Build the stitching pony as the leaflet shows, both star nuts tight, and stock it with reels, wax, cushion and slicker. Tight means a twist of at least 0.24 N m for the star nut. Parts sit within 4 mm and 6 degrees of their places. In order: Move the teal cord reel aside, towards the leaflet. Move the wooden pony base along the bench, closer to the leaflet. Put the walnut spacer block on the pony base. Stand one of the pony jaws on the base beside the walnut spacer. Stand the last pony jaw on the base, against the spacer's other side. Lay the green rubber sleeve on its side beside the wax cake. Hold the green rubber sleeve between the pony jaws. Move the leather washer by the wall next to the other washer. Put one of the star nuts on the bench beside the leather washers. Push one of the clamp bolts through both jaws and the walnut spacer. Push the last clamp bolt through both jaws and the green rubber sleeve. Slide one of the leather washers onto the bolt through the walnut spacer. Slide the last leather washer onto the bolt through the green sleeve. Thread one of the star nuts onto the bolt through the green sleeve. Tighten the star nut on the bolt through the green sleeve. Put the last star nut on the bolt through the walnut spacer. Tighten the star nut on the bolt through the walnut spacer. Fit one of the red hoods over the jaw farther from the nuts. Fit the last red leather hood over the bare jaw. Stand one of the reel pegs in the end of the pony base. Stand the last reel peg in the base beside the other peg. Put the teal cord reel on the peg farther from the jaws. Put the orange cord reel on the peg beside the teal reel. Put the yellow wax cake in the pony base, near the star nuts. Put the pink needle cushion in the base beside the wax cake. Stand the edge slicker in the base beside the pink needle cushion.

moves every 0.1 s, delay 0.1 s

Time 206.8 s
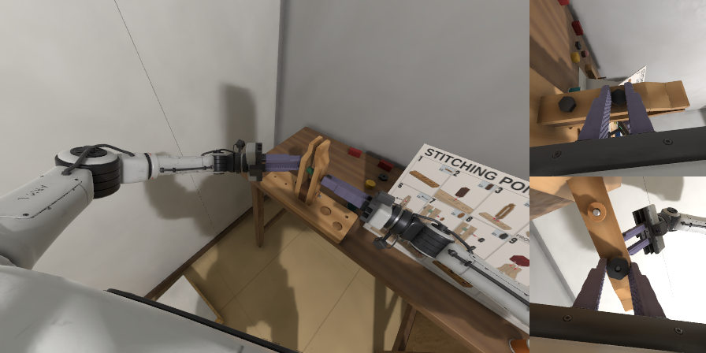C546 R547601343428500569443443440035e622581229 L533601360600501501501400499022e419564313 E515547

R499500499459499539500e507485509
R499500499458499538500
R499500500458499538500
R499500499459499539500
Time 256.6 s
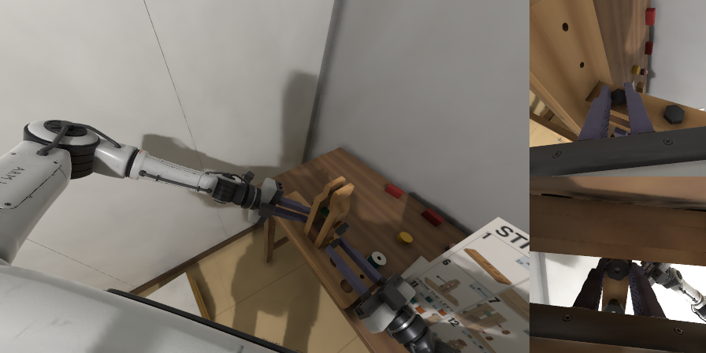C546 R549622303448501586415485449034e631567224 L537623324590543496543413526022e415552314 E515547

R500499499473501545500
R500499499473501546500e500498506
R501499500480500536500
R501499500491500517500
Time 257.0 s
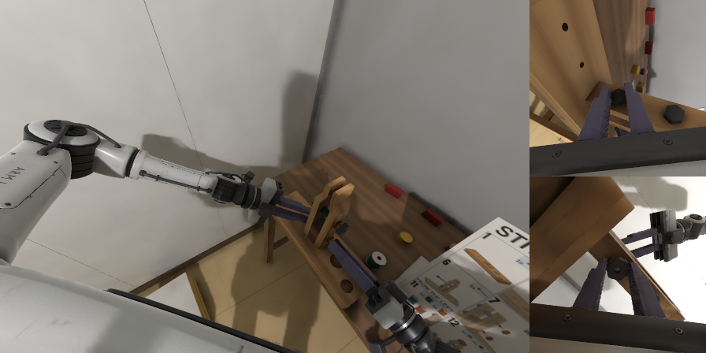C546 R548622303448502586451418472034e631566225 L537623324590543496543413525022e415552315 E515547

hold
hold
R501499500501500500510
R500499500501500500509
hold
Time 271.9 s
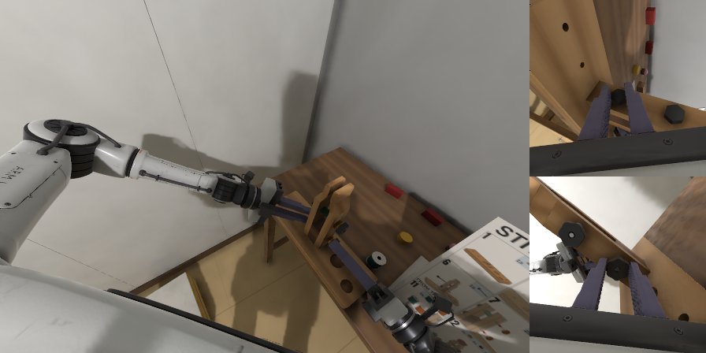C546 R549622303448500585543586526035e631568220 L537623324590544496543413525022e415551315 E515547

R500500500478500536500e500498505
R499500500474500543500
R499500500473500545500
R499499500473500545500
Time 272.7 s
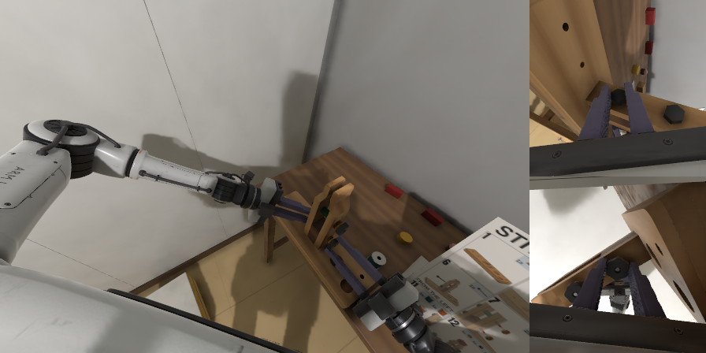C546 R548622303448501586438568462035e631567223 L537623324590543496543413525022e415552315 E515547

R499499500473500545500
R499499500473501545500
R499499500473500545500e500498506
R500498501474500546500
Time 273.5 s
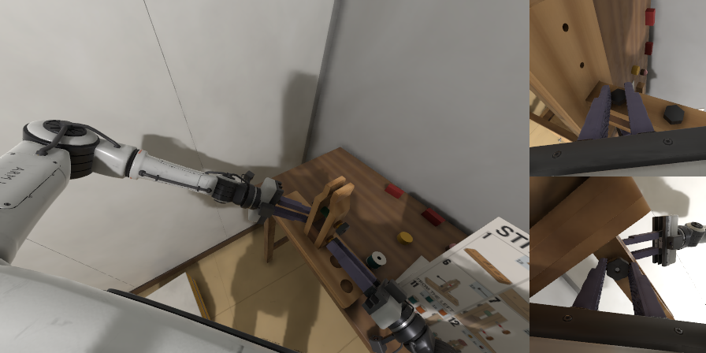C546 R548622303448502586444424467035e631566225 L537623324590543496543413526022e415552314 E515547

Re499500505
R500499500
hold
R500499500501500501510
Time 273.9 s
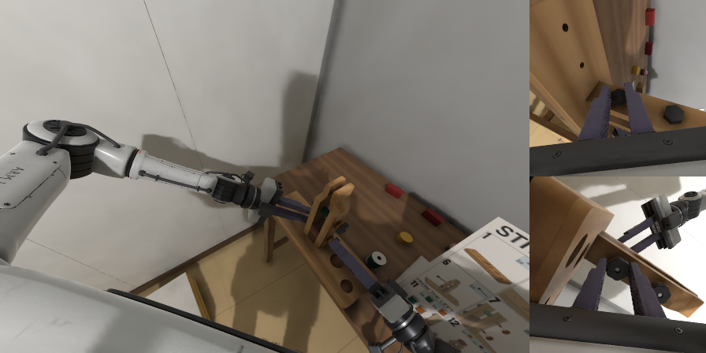C546 R548622303448502585463409479035e631566226 L537623324590543496543413525022e415552314 E515547

R500499500501500501508
hold
hold
hold
R500501500
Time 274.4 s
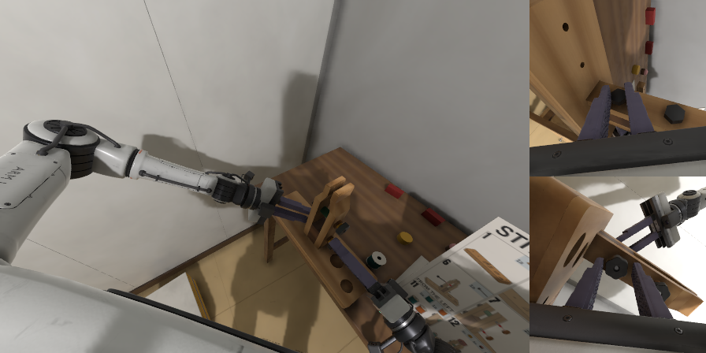C546 R548621303448501585464409478045e631566226 L537623324590544496543413525022e415552315 E515547

R500501500502500497500
R500501500511500480500
R500500500522500463500
R500500500527499457500
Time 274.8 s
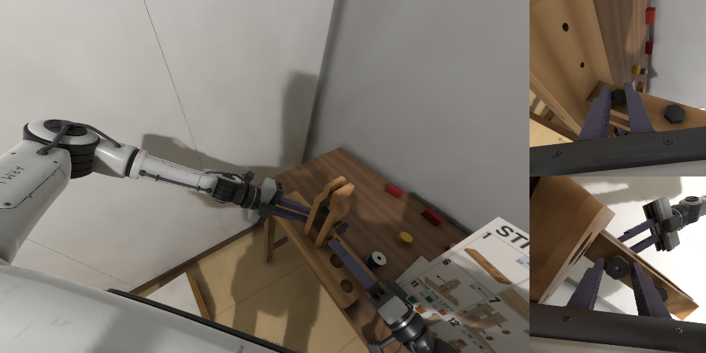C546 R548621303448501585452417472043e631566226 L537623324590544496543413525022e415551315 E515547

R500501499527499455500e500500499
R500500500527500455500
R500499500527500455500
R500500500527499455500
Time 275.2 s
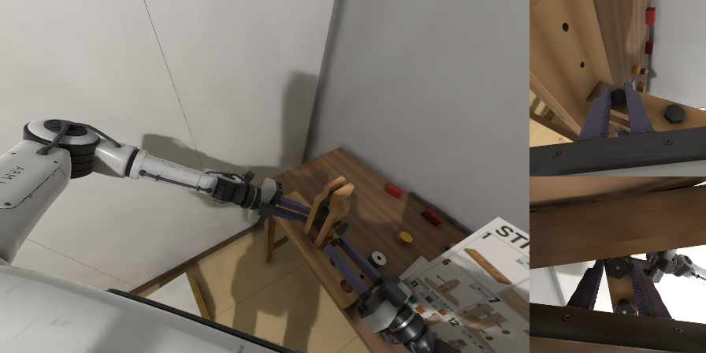C546 R548621303448501585416481449043e631566224 L537623324590544496543413525022e415551315 E515547

R500500500527499455500
R500500500528499455500e500501500
R500500499528499455500
R500500500527499455500
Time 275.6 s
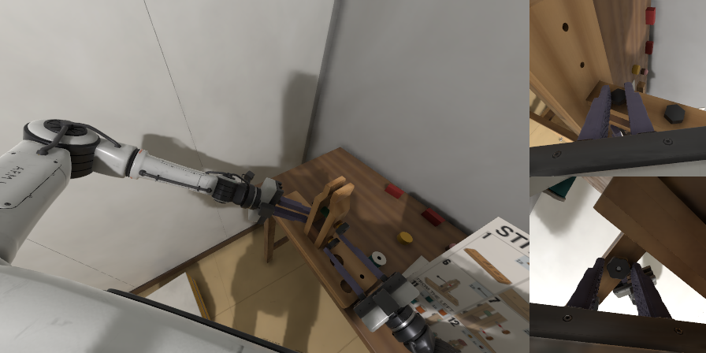C546 R548621303448501585431558457043e631567223 L537623324590544496543413525022e415551315 E515547

R500500500527500455500
R500500500528500455500
R500500500527499455500e499501499
R500500500527499455500
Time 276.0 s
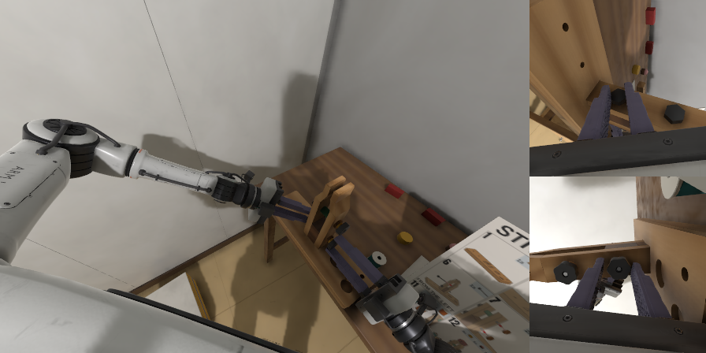C546 R548621303448500585488599492043e631568221 L537623324590544496543413525022e415551315 E515547

R500500500525500459500
R500501500516500475500
R500500500505500491500
hold
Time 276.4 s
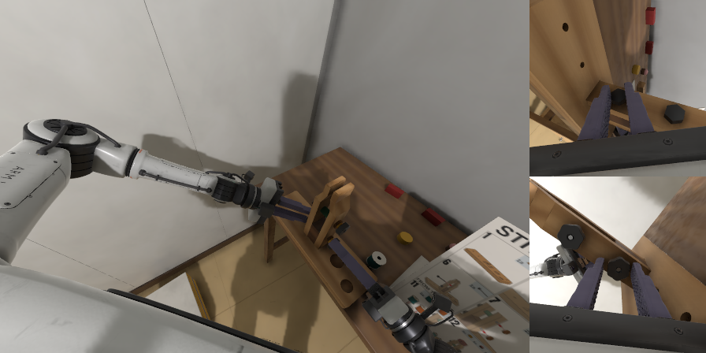C546 R548621303448500585542587525043e631568220 L537623324590544496543413525022e415551315 E515547

R500500500500500500500
hold
R500500500500500500479
hold
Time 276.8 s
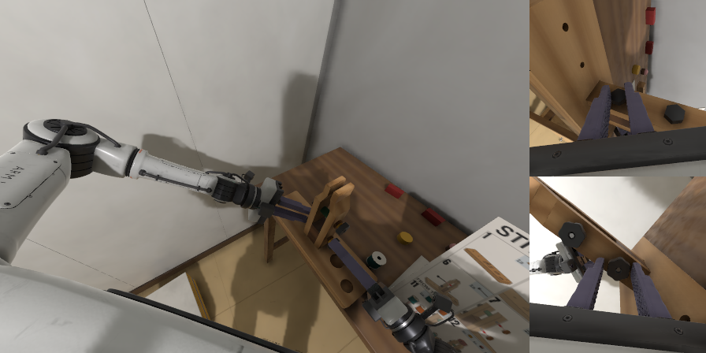C546 R548621303448501585543586526043e631568220 L537623324590544496543413525022e415551315 E515547

hold
hold
R500500500498500504500
R500500500488500520500
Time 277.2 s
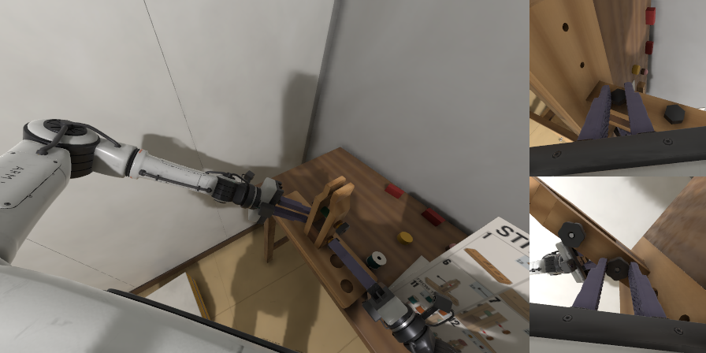C546 R548621303448501585544586526035e631568220 L537623324590544496543413525022e415551315 E515547

R499500500478500536500
R499499500474500543500e500497506
R499499500473500545500
R499499500473500546500
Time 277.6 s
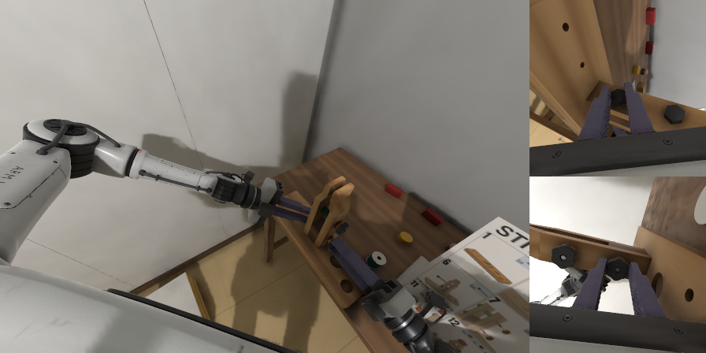C546 R548622303448501586500600499035e631568221 L537623324590544496543414525022e415551315 E515547

R499499500473500546500
R500499500474500545500
R500499500474500545500e500498506
R500499501473500545500
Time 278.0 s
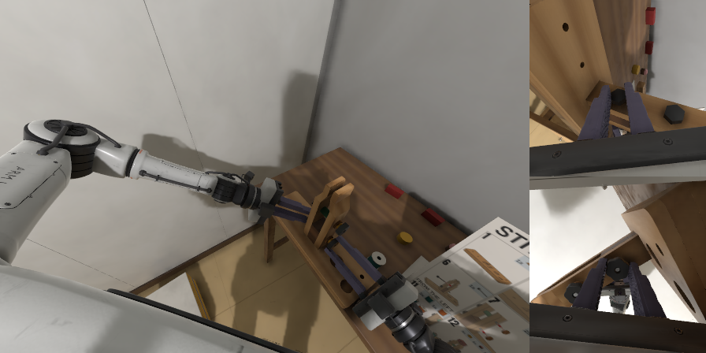C546 R548622303448501585438568461035e631567222 L537623324590543495543413525022e415551315 E515547

R500499501473500546500
R499499500473500546500
R500498500473500545500
R500498500473500545500e500498506
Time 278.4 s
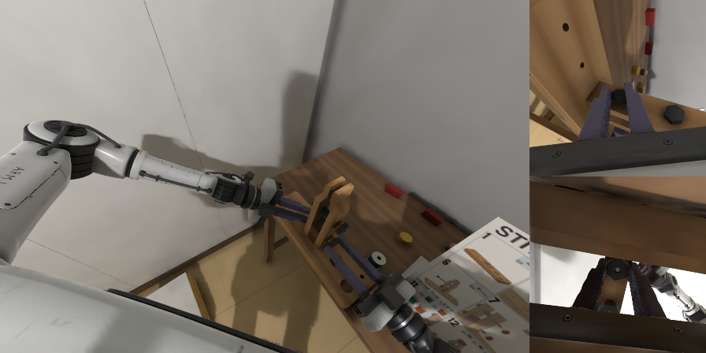C546 R548622303448501585415494448035e631567224 L537623324590544496543413526022e415552314 E515547

R500498500474501545500
R499498500474501545500
R500499500475500543500
R500499501485500527500
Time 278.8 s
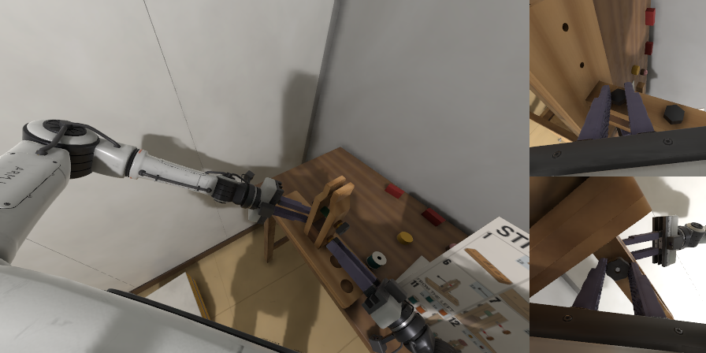C546 R548621303448502585443424467035e631566225 L537623324590543496543413526022e415551314 E515547

hold
R500499500500500502500
hold
hold
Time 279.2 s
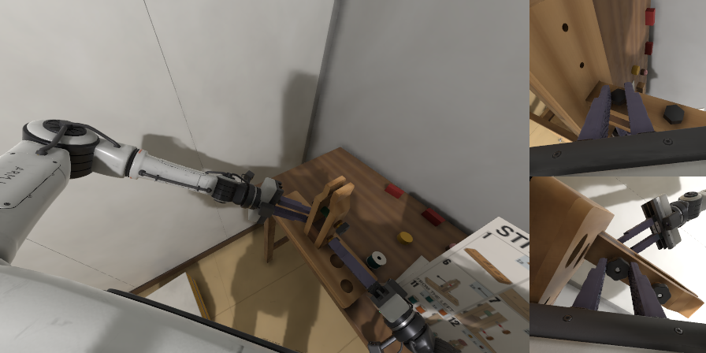C546 R548621303448502585463409479035e631566226 L537623324590543496543413525022e415551315 E515547

R500499500501500500510
R500499500501500500508
hold
hold
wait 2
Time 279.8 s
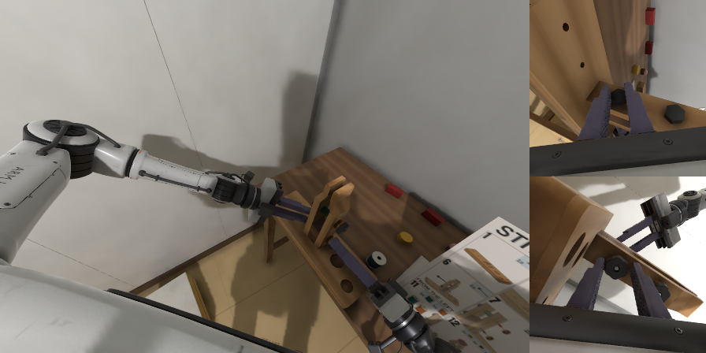C546 R548621304448501585463410479043e631566226 L537623324590543496543413525022e415551315 E515547

R500501500502500497500
R500500500512500481500
R500500500522500464500e500500500
R500501499526499457500
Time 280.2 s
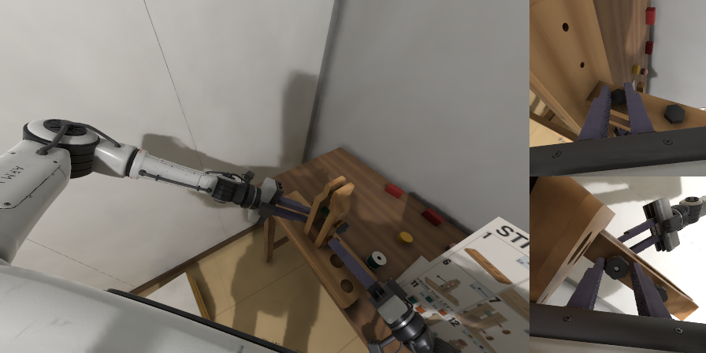C546 R548621304448500585452417471043e631566225 L537623324590544496543413525022e415551315 E515547

R500500500527499456500
R500500500528500455500
R500500500528500455500
R500501500527499455500e500500499
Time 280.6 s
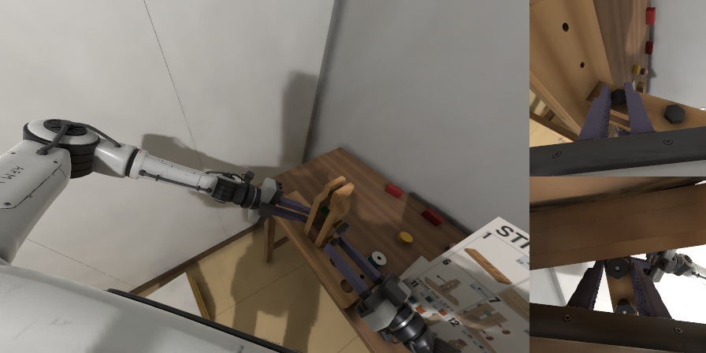C546 R548621304448500585416481449043e631567224 L537623324590544496543413525022e415551315 E515547

R500500500527499455500
R500499500528500455500
R500500500528500455500
R500501500527500455500e500500499
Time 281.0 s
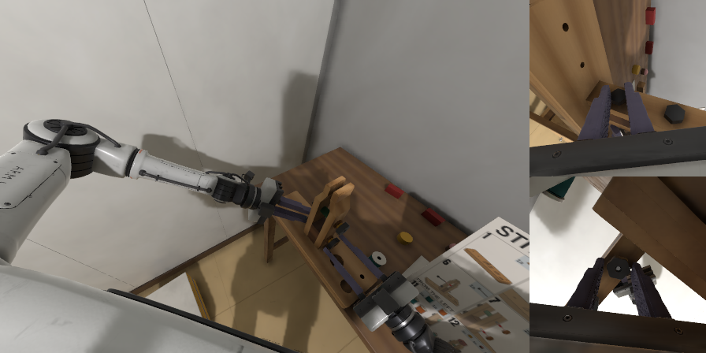C546 R548621304448500585430558457043e631567223 L537623324590544496543413525022e415551315 E515547

R500500500527499455500
R500500500527499455500
R500501500527500455500
R500500500528500455500
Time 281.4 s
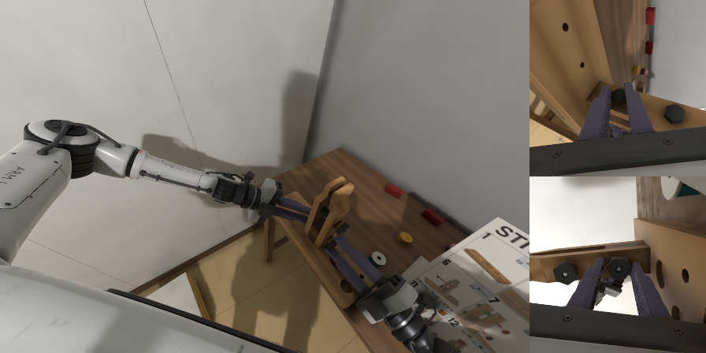C546 R548622304448501585488599492043e631568222 L537623324590544496543413525022e415552315 E515547

R500499500526500458500e500501499
R500500500515500474500
hold
R501500500501500499500
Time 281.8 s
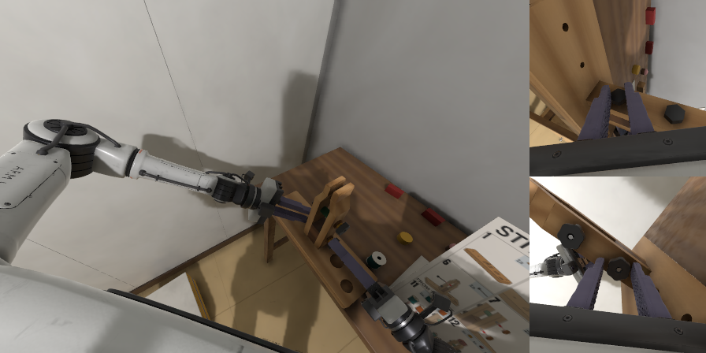C546 R548621304448501585542587525043e631568221 L537623324590544496543413525022e415551315 E515547

hold
hold
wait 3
R500501500
hold
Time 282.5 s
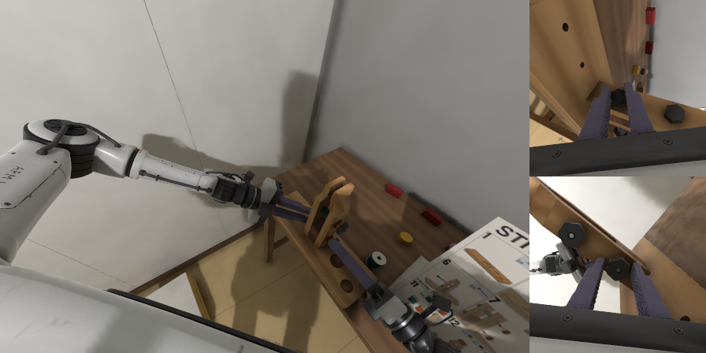C546 R548621304448500585543586526043e631568221 L537623324590544496543413525022e415551315 E515547

hold
hold
R500500500500500500479
hold
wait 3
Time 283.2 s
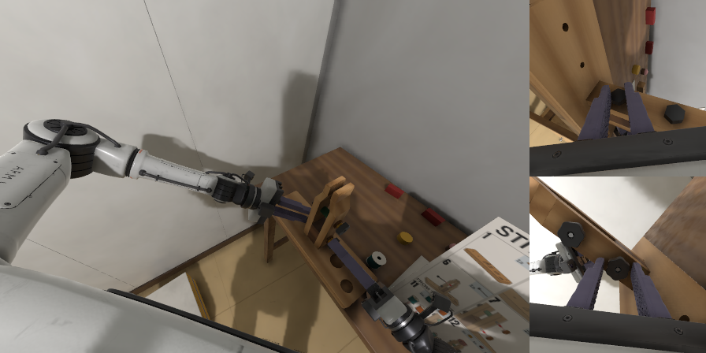C546 R548622304448500585543586526035e631568221 L537623324590544496543413525022e415551315 E515547

hold
R500500500493500510500
R500500500482500529500
R500500500475500541500
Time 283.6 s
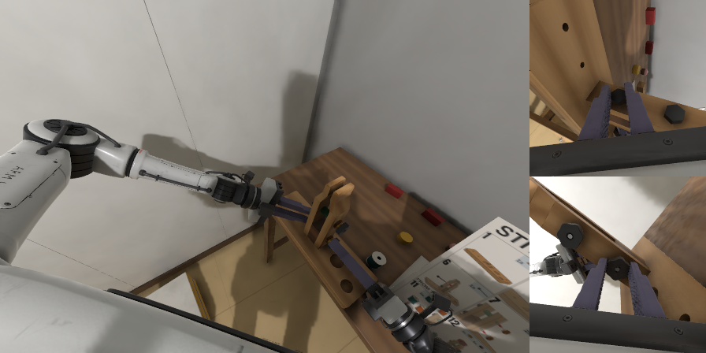C546 R548621304448501585538590522035e631568221 L537623324590544496543413525022e415551315 E515547

R499500500473500544500
R499500500477500538500e500498505
R499499500485500526500
R500499500490500518500
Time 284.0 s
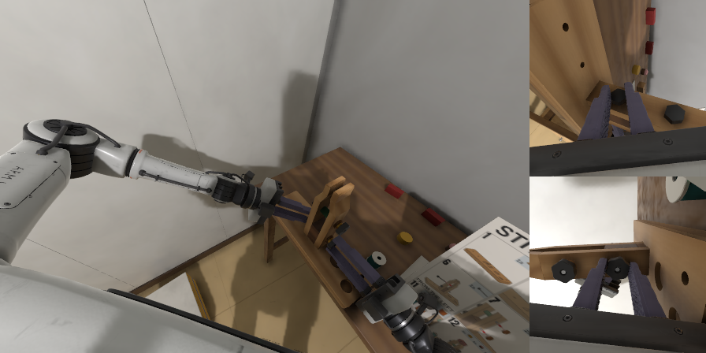C546 R548622304448501586478597486035e631568222 L537623324590544496543413525022e415551315 E515547

R500499500491500516500
R500499500492500515500
R500499500492500515500
R500499500492500515500
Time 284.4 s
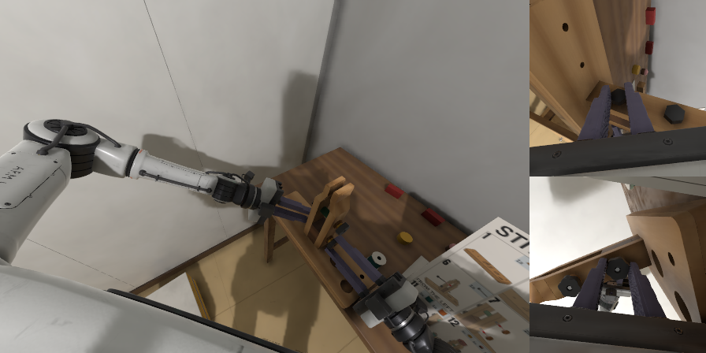C546 R548622304448501585455585471035e631567222 L537623324590544496543413525022e415551315 E515547

R500499500492500515500
R500499500492500515500
R500499500491500516500
R500499500491500516500
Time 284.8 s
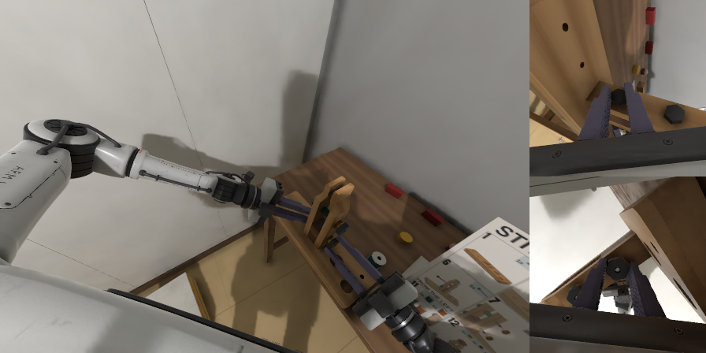C546 R548622304448501585438568461035e631567223 L537623324590544495543413525022e415551315 E515547

R500500500492500515500
R500500500488500522500e500499505
R500499500480500534500
R500499500479500535500
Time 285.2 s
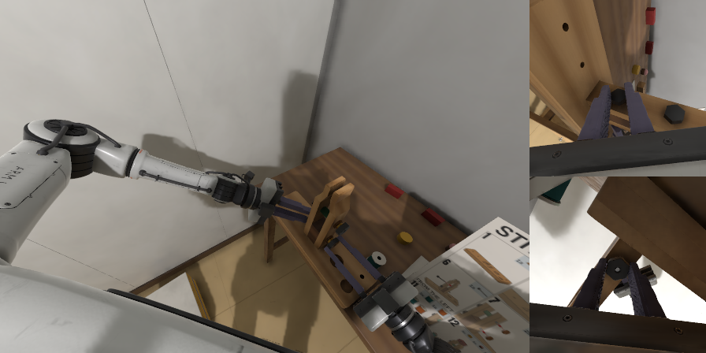C546 R548622304448501585422541452035e631567224 L537623324590544496543413525022e415551315 E515547

R500499500485500526500
R500499500490500518500
R500499500491500515500
R500499500491500515500
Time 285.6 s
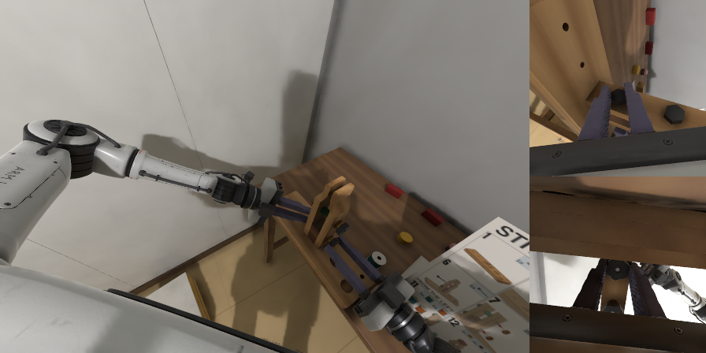C546 R548622304448501585415493448035e631567224 L537623324590544496543413525022e415552315 E515547

R500500500492500515500
R500500500487500522500e499500505
R500499500480500534500
R500499500479500535500
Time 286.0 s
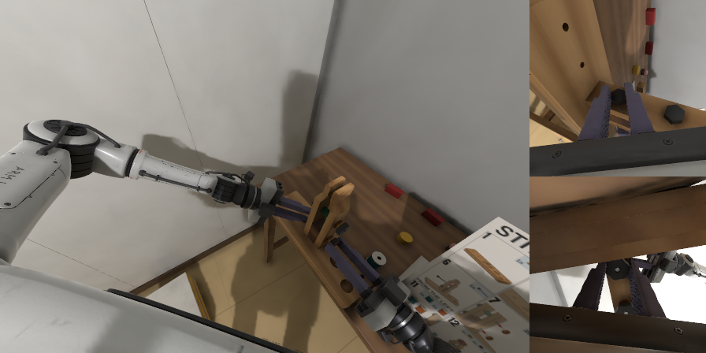C546 R548622304448501585421462452035e631566225 L537623324590544496543413525022e415551315 E515547

R500499500485500526500
R500499500490500518500
R500499500491500516500
R500499500492500516500
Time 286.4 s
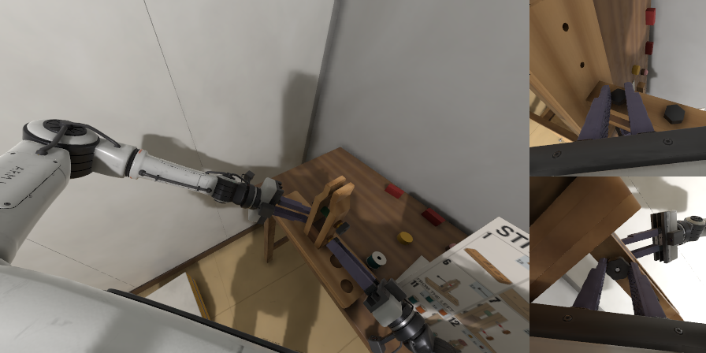C546 R548622304448501585445423467035e631566225 L537623324590544496543413525022e415551315 E515547

R500499500492500515500
R500499500494500511500
R500499500498500506500
R500499500500500502500
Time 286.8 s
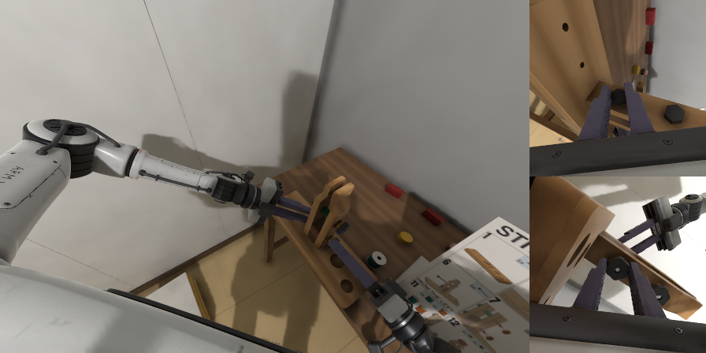C546 R548622304448502585462410478035e631566226 L537623324590544496543413525022e415551315 E515547

hold
hold
R500499500501500500510
R500499500501500500509
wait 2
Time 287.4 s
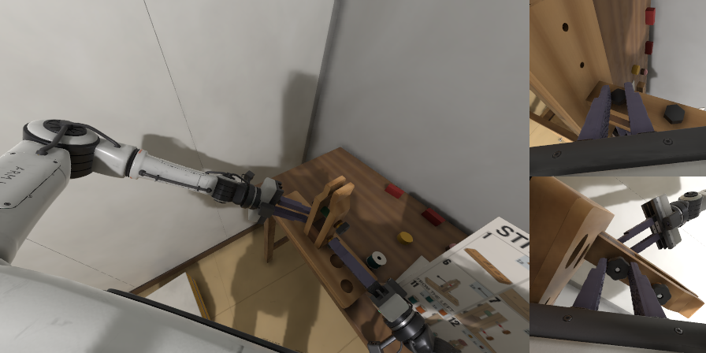C546 R548621304448501585463410479041e631566225 L537623324590543496543413525022e415551315 E515547

hold
hold
R500501500506500490500e499500503
R500501500517500472500
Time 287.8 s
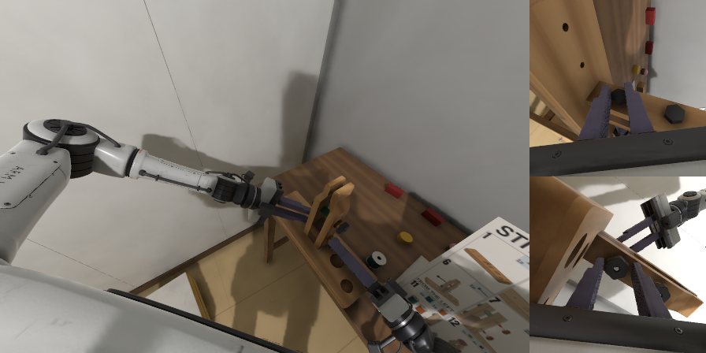C546 R548621304448501585461411477044e631566226 L537623324590544496543413525022e415551315 E515547

R500500500525499459500
R500500500527499455500
R500500500528500455500e500501499
R500500500528500456500
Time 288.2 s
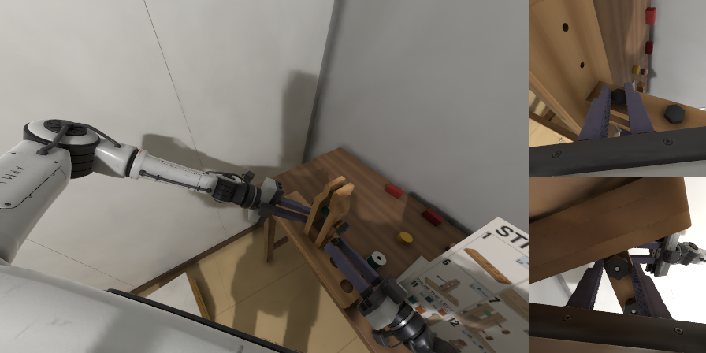C546 R548622304448501585421462452044e631566225 L537623324590544496543413525022e415551315 E515547

R500500500527499455500
R500500500527499455500
R500500500528499455500
R500500500528500455500e500501499
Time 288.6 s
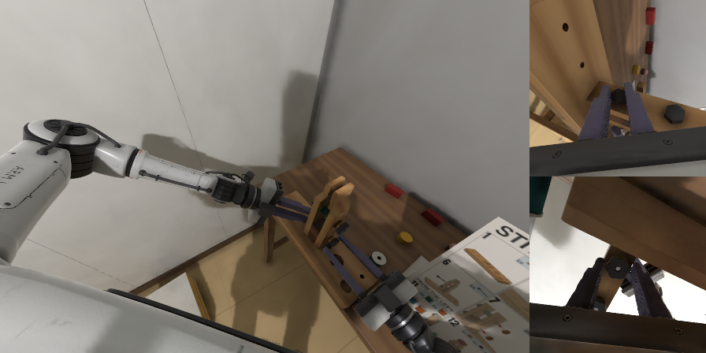C546 R548621304448501585422540452044e631567224 L537623324590544496543413525022e415551315 E515547

R500500499527500455500
R500500500527499456500
R500500500527499455500
R500500500528500455500
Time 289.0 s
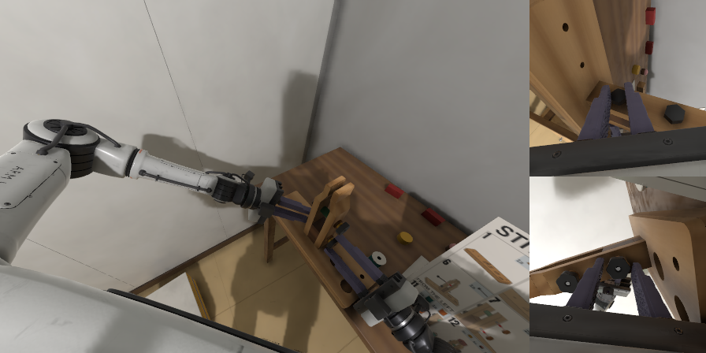C546 R548622304448501585471594481044e631567222 L537623324590544496543413525022e415551315 E515547

R500500500528500455500e500501499
R500500500527500455500
R500500500521500466500
R500500500510500484500
